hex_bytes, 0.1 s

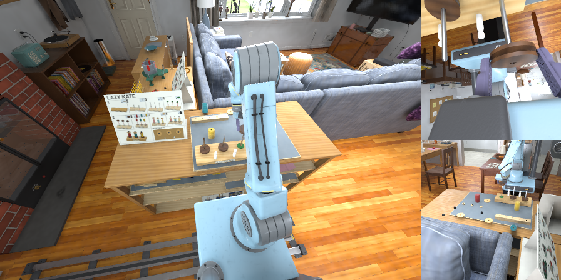R 146 523 486, 8 85 -53, 99 0 14, 57. Base. Head -10 52. Camera 716, 0 79 62, 100 0 0

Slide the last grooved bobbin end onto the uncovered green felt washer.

805803838800800800555800800800800800
